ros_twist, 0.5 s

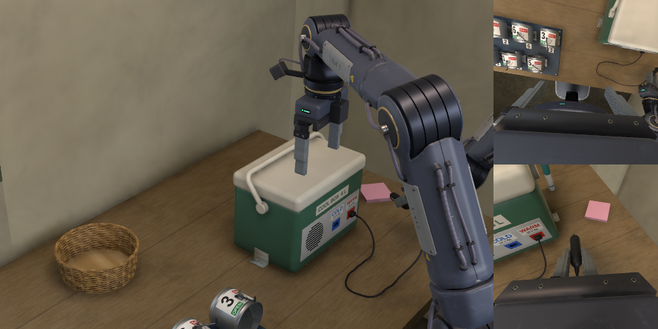R 409 -383 907, 65 -29 -71, -41 -91 0, 20. L 446 -1 1181, 0 0 -100, 0 -100 0, 110. Base. Camera -111 1084 1828, 48 -73 -48, -83 -56 2

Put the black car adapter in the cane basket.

right_twist: {linear: {x: 0.000, y: 0.000, z: 0.070}, angular: {x: 0.00, y: 0.00, z: 0.00}}
right_gripper: {position: 0.001}
left_twist: {linear: {x: -0.001, y: 0.000, z: 0.069}, angular: {x: 0.00, y: 0.00, z: 0.00}}
left_gripper: {position: 0.110}
cmd_vel: {linear: {x: 0.000, y: 0.000}, angular: {z: 0.000}}
